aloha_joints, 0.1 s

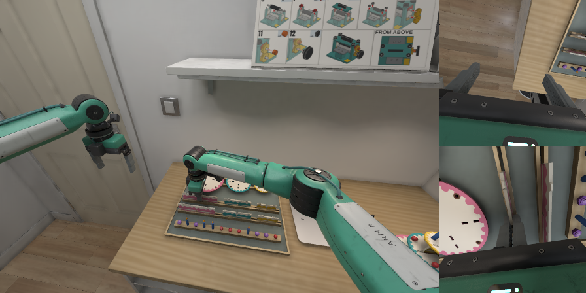R joints 80 -9 -93 61 82 -84 -19, 600 173 42, 0 0 -100, -100 0 0, 3. L joints 100 72 -90 106 96 -99 34, 528 439 236, 0 0 -100, 0 -100 0, 110. Torso joints 665. Base. Camera 144 17 616, 82 13 -55, 15 -99 0
[1.744, 1.259, -1.563, 1.846, 1.668, -1.721, 0.595, 1.00, 1.393, -0.151, -1.622, 1.072, 1.424, -1.464, -0.340, 0.03, 0.665, 0.000, 0.000, 0.000]

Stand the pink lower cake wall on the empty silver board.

[1.744, 1.259, -1.563, 1.846, 1.668, -1.720, 0.595, 1.00, 1.399, -0.150, -1.617, 1.076, 1.427, -1.471, -0.338, 0.00, 0.665, 0.000, 0.000, 0.000]
